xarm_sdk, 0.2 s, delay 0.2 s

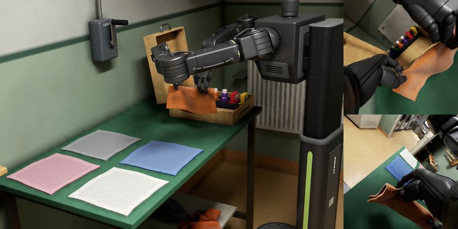R 352 146 1005, 0 0 -100, -20 98 0, 0, tips 10 38 102, 21 46 105, 0 48 105, -9 36 47, -18 35 43. L 488 175 1005, 0 1 -100, -19 98 1, 3, tips 15 -35 103, 19 -50 105, 9 -51 105, -8 -36 47, -18 -35 43. Base. Camera -709 1580 1532, 62 -71 -33, -76 -65 -4
right.set_servo_cartesian([352.0, 146.3, 1004.5, -179.9, 0.1, -168.7])
right.set_gripper_position(0)
right.move_thumb(9.9, 38.1, 102.0)
right.move_index(20.5, 46.3, 104.8)
right.move_middle(-0.1, 48.0, 104.7)
right.move_ring(-9.0, 36.1, 47.0)
right.move_little(-18.4, 35.3, 42.8)
left.set_servo_cartesian([488.0, 175.1, 1004.8, 179.6, -0.1, -168.8])
left.set_gripper_position(30)
left.move_thumb(15.2, -35.0, 102.7)
left.move_index(19.4, -50.2, 105.3)
left.move_middle(8.8, -50.6, 105.0)
left.move_ring(-8.4, -36.0, 47.1)
left.move_little(-18.3, -35.0, 42.8)
base.move(0.0, 0.0, 0.0)

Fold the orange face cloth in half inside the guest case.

right.set_servo_cartesian([365.2, 96.4, 1004.3, -179.9, 0.0, -168.7])
right.move_thumb(16.8, 62.2, 88.2)
right.move_index(17.3, 32.7, 98.4)
right.move_middle(4.4, 34.4, 97.3)
right.move_ring(-9.1, 36.3, 46.7)
right.move_little(-17.9, 34.5, 42.9)
left.set_servo_cartesian([501.1, 125.1, 1004.4, 179.6, -0.1, -168.8])
left.set_gripper_position(0)
left.move_thumb(17.2, -60.9, 88.6)
left.move_index(16.9, -33.9, 98.4)
left.move_middle(4.8, -36.0, 97.8)
left.move_ring(-8.5, -35.5, 47.3)
left.move_little(-18.0, -34.4, 43.0)
